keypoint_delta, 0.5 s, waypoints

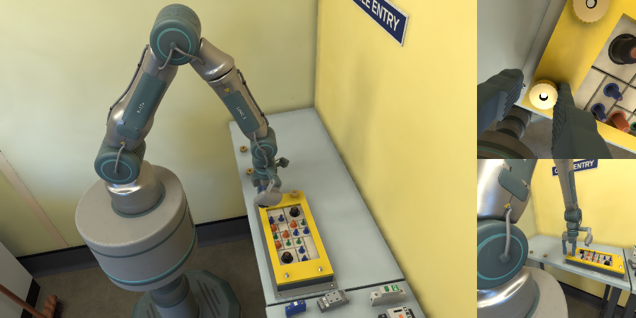R -3 913 796, 0 100 0, 30 0 -95, 38. Base. Camera 973, -7 67 74, 99 11 0

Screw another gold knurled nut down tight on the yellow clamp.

R512501505464499471533499530 B500500500
